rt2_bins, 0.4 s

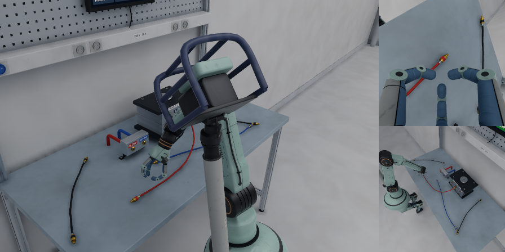R 360 23 98, 14 56 -82, 94 20 29, 26, tips 0 -21 133, 18 11 133, -18 10 132. Base. Camera -363 863 1009, 46 -73 -51, -83 -55 4

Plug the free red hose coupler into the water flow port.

0 126 144 120 126 130 138 208 128 128 128 128 128 128 128 128 128 128 128 128
